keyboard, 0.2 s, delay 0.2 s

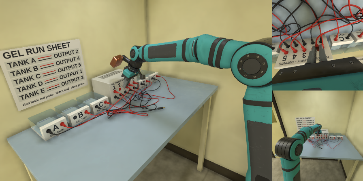R -90 372 952, -43 87 26, -53 -2 -84, 11. Camera 505, -3 40 92, 100 7 0

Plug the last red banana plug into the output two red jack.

> a1 f1 w1 x11
